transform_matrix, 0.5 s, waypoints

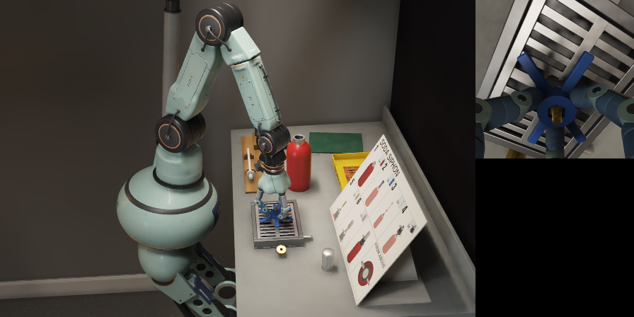R 250 -160 61, 1 0 -100, 100 0 1, 30, tips 0 -21 146, 20 12 147, -21 12 146. Base. Camera 169 -1586 1124, -1 85 -52, 100 -1 -5
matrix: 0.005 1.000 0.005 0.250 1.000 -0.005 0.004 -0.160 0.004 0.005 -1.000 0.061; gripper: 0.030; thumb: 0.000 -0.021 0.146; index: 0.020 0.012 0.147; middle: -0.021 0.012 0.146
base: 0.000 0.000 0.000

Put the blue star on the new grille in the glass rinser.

matrix: 0.004 1.000 0.004 0.251 1.000 -0.004 0.004 -0.160 0.004 0.004 -1.000 0.060; gripper: 0.051; thumb: 0.000 -0.033 0.146; index: 0.029 0.017 0.147; middle: -0.029 0.017 0.146
